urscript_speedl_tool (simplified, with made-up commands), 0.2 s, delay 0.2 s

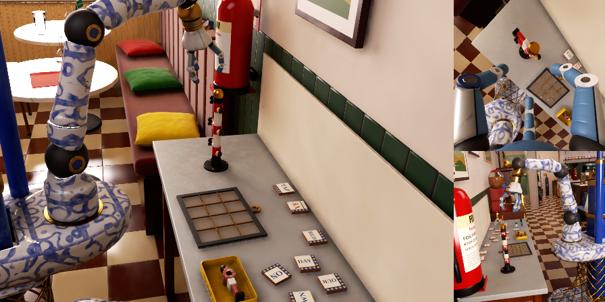R -53 475 1441, 22 96 18, 54 4 -84, 79, tips 0 -48 147, 41 23 147, -41 24 146. Base. Camera 841, 2 46 89, 100 -4 0

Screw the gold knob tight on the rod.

speedl(in_tool([-0.032, 0.006, -0.042, 0.07, 0.21, -0.19]), a=5)
rq_move(112)
set_thumb([0.000, 0.000, 0.000])
set_index([0.000, 0.000, 0.000])
set_middle([0.000, 0.000, 0.000])
set_base([0.000, 0.000, 0.00])
